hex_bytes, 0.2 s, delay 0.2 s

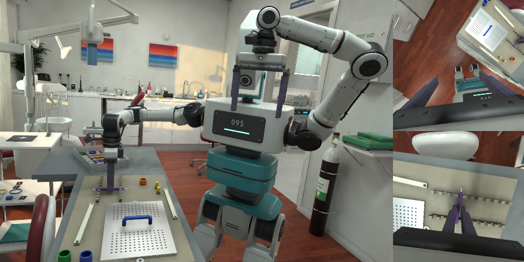R -297 466 977, 0 100 0, -26 0 97, 14. L 187 98 804, 0 100 0, -86 0 50, 128. Base. Camera 497, 2 21 98, 100 -9 0

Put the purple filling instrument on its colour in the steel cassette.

800800804800800800FF1800800800800800800000800800800
